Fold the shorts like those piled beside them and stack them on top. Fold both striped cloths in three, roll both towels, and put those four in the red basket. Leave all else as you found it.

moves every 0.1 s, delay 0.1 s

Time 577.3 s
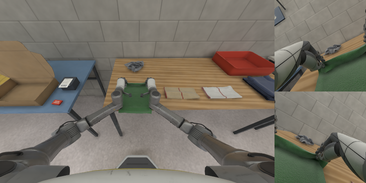C549 R520647402487571569507431572000t517541636i526555636m506556636r489552631e584634284 L472647402512572569507568427001t517460636i526443636m506443637r488449631e407630285 E500549

Rt506541480 Lt506459480
Rt506541480 Lt506459480
Rt506541480 Lt506459480
R500499498t506541480 Lt506459480
R500500497t506541480 L499500497t506459480
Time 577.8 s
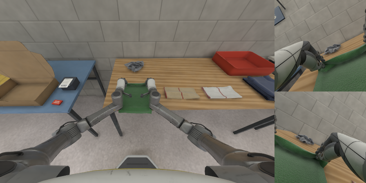C549 R521648403487571569507431572000t517541636i526555636m506556636r489552631e584634284 L472648402512572569507568427001t517460636i526443636m506443637r488449631e408631285 E500549

R500500495t506541480 L499500494t506459480
R501500494t506541480 L500500492t506459480
R501501493499500499500t506541480 L500499492t506459480e497500499
R501501494t506541480 L500500493t506459480
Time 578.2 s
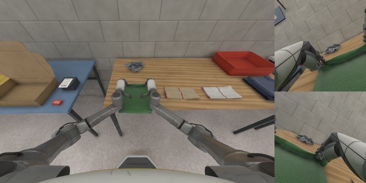C549 R521649401487571569507431572000t517541636i526555636m506556636r489552631e584635283 L472648400512572569507568427001t517460636i526443636m506443637r488449631e407631284 E500549

R500501494t506541480 L499500494t506459480
R501500494t506541480 L499501493499500500500t506459480
R501500493499500500500t506541480 L500501492t506459480
R501500493t506541480 L500501491499500500500t506459480
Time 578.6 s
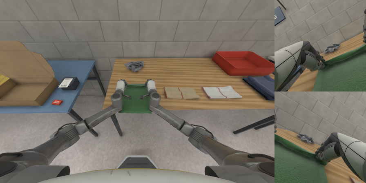C549 R521649399487572568506432573000t517541636i526555636m506556636r489552631e584635281 L472649397512572568507568427001t517460636i526443636m506443637r488449631e406632282 E500549

R501500493t506541480 L500500492t506459480
R500501493499500500500t506541480 L499500492499500500500t506459480
R500501493t506541480e504499499 L500500492t506459480
R501500493t506541480 L500501492499500500500t506459480
